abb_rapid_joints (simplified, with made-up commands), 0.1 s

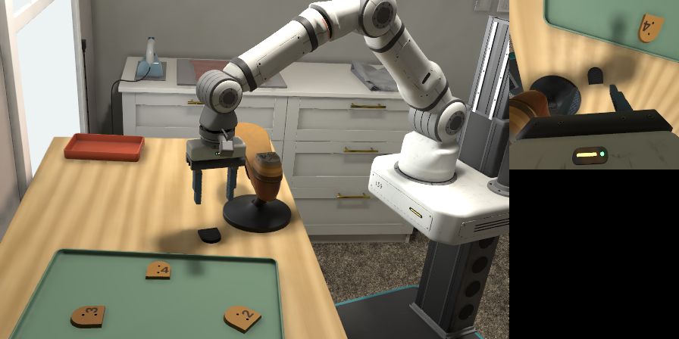R joints -8 42 76 0 62 -78, 697 85 100, 1 0 -100, 100 -7 1, 58. Torso joints 422. Base. Camera 1071 1039 653, -39 -81 -43, -91 41 7
MoveAbsJ [-7.7,41.9,75.8,-0.3,61.9,-78.1], v10, fine, tool0;
g_MoveTo 58.0;
Set_torso [422.2];
Set_base [0.0,0.0,0.0];

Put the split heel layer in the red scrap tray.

MoveAbsJ [-7.7,37.5,74.5,-0.3,67.8,-78.2], v400, fine, tool0;
